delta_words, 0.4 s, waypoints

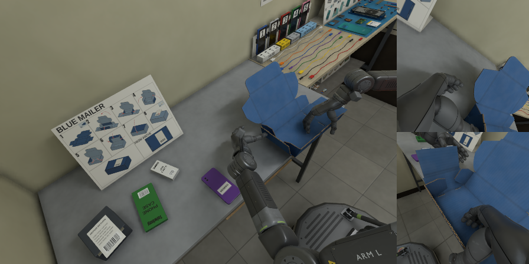R 394 743 569, 0 90 -44, -93 16 32, 70, tips 15 4 125, 21 89 125, 4 89 125, -12 90 122, -27 90 109. L 116 681 543, 72 29 63, 70 -33 -64, 89, tips 15 5 124, 21 -99 125, 4 -99 125, -13 -100 121, -28 -100 105. Base. Camera 1575, -11 76 64, 99 14 0

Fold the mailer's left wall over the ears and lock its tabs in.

R right 5 down 14 near 6 tipnear 2 tipright 3 close 1t500501500i500500500m500500500r497504502l500502500 L left 1 down 8 away 15 tipaway 2 ccw 2 tipright 14 open 1t501499500m500500500r500501500l500501501 B500500500
